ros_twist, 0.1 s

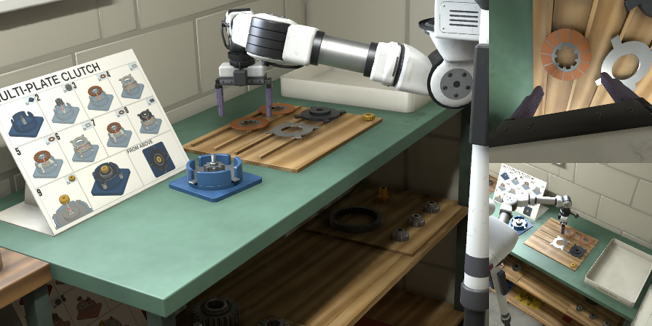R 818 -106 66, 0 0 -100, -91 -42 0, 110. Base. Camera -336 1479 649, 56 -76 -35, -82 -58 -6

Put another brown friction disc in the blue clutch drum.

twist: {linear: {x: 0.039, y: -0.098, z: -0.020}, angular: {x: 0.00, y: 0.00, z: 0.00}}
gripper: {position: 0.110}
cmd_vel: {linear: {x: 0.000, y: 0.000}, angular: {z: 0.00}}
